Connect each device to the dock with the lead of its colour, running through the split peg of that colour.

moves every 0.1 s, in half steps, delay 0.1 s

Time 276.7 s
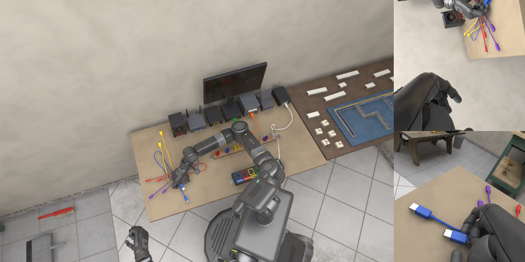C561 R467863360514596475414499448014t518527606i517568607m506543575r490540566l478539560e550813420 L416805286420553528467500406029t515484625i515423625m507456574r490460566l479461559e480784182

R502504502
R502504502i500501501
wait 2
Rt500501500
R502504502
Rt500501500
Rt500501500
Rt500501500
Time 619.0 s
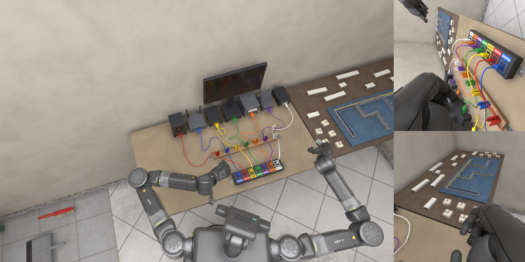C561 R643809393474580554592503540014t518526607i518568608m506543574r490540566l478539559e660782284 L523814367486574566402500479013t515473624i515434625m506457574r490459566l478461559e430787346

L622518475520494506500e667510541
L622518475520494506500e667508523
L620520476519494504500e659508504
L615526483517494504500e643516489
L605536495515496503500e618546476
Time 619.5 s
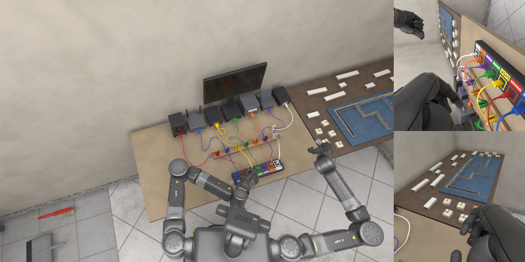C561 R643809393474580554592503540014t518526607i518568608m506543574r490540566l478539559e660782284 L555819362478560577404500472013t515473624i515434625m506457574r490459566l478461559e473790355

L581552515511498502500e575582469
L556562533506500501500e538596467
L537566545e515588468
L523566548e502568473
L511558549500502500500e494542483
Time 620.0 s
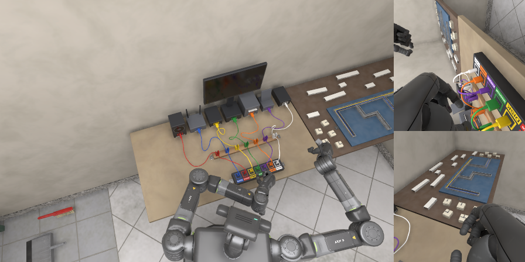C561 R643809393474580554592503540014t518526607i518568608m506543574r490540566l478539559e660782284 L576833367474553581405500469013t515473624i515434625m506457574r490459566l478461559e491808347

L498546548
L489534543e483524496
L487524534e484530491
L490512521e490522492
hold
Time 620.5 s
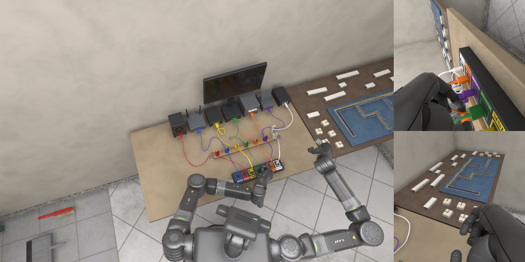C561 R643809393474580554592503540014t518526607i518568608m506543574r490540566l478539559e660782284 L576845378474553581405500469013t515473624i515434625m506457574r490459566l478461559e488817345

hold
hold
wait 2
L496496499
hold
L496498499
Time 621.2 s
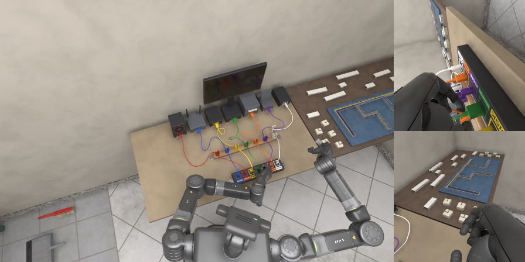C561 R643809393474580554592503540014t518526607i518568608m506543574r490540566l478539559e660782284 L576845379474553581405500470013t515473624i515434625m506457574r490459566l478461559e487818344

hold
L498498498
hold
L500496498t500495500i500504500
L501496496
Lt500495500i500504500
Lt500495500i500504500
Lt500496500i500504500
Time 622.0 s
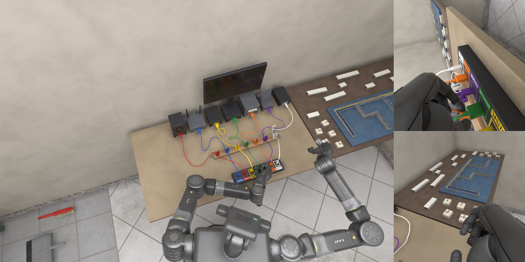C561 R643809393474580554592503540014t518526607i518568608m506543574r490540566l478539559e660782284 L576845379474553581405500470006t515468624i516438625m506456574r490459566l478461559e487818344

Lt500496500i500504500
Lt500496500i501505500
Lt500496500i501504500
L498500498t500495500i501505500
L497504497t500499500i500503500
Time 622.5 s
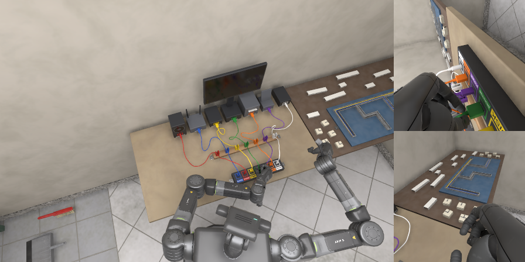C561 R643809393474580554592503540014t518526607i518568608m506543574r490540566l478539559e660782284 L576845379474553581405500470000t515463625i516444626m506456574r490459566l478461559e487818344

L497508495t501491497i501509497m500500499r500500499
L495510497t502483494i503517494m500500497r500500497l501500498
L495512497t503477491i504522490
L495516497m500500497r500500497l501499497
L493520497m500500497r500500497
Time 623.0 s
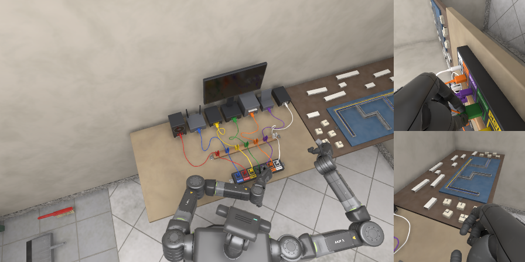C561 R643808393474580554592503540014t518526607i518568608m506543574r490540566l478539559e660782284 L576846378475553581405501470000t514460624i517444626m506456572r490459563l479461558e487819344

L491522498m500500497l501500498
L491524498m500500497r500500497l500500498
L491524498497498503500
Lt505481492m500500497r500499497l500500498
hold
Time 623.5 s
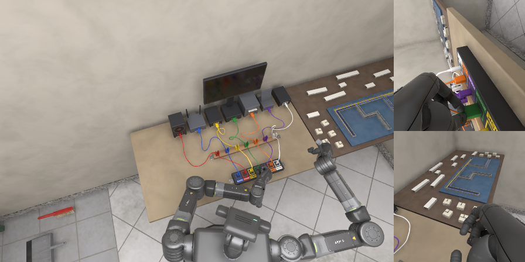C561 R643808393474580554592503540014t518526607i518568608m506543574r490540566l478539559e660782284 L576846378475552582405502470000t512459624i516443626m507456568r490460560l479460554e487819343

Lm500500497r500499498l500499498
L494512499497500503500t505484494i504521492m500500499r500500499l500500499
L498496498498500500500t504497498i502508496m500500502r500500502l500500502
L498488498500500500500t503511500i500494499m500500508r500501504l500501504
L498488498t501515500i499488499r500501504l500500505
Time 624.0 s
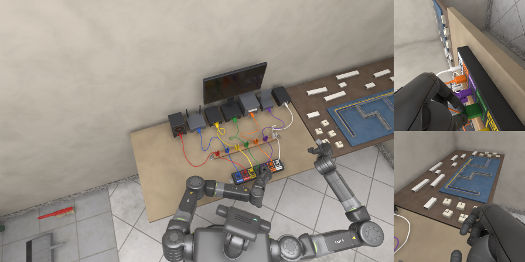C561 R643809393474580554592503540014t518526607i518568608m506543574r490540566l478539559e660782284 L576846378475552582405502470000t514461624i516443626m507456566r490459559l478460553e487819343

L501482487t500515501i498486500l501501505
L509472465t500509500i499492500m500500502r500500502l501501503
L505454448t500503500i500498500m500500502r500500502l501501502
L490436437r500500502e515482505
L464422438r500500502e499476513
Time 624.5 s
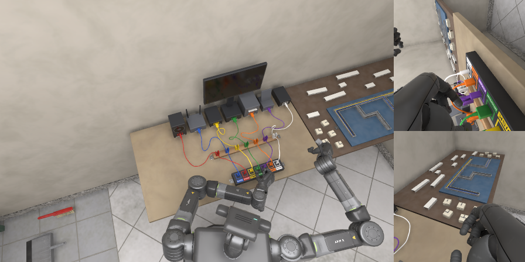C561 R643808393474580554592503540014t518526607i518568608m506543574r490540566l478539559e660782284 L577838370475552582405502470017t515475624i515431625m507456574r490460563l479461559e489818343

L441414445r500500502e483474516
L433420457r500500502e478464521
L443436465e483446526
L462458478e493448522
L481480490e501470512
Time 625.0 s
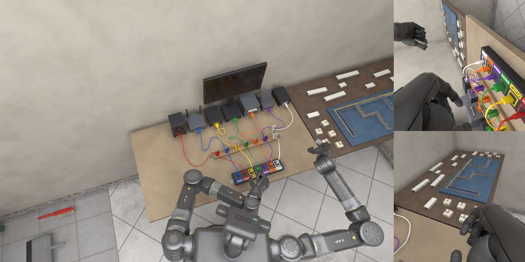C561 R642808393474580554592503540014t518526607i518568608m506543574r490540566l478539559e660782284 L563819358476552582405503470017t515475624i515431625m507456574r490460566l479461559e485809348

hold
hold
hold
L498498498
hold
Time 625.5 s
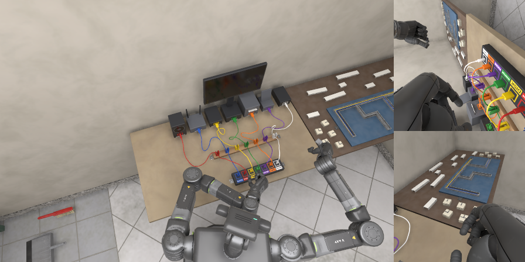C561 R643809393474580554592503540014t518526607i518568608m506543574r490540566l478539559e660782284 L562818358475552582405502470017t515475624i515431625m507456574r490460566l479461559e485806350

hold
hold
hold
hold
hold
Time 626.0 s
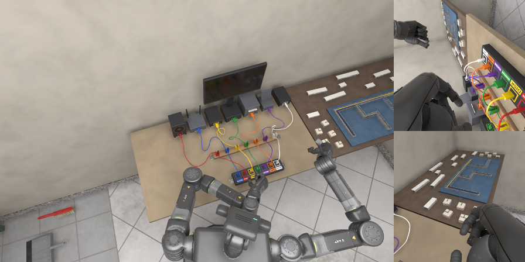C561 R643809393474580554592503540014t518526607i518568608m506543574r490540566l478539559e660782284 L562818358475552582405502470017t515475624i515431625m507456574r490460566l479461559e485806350

done
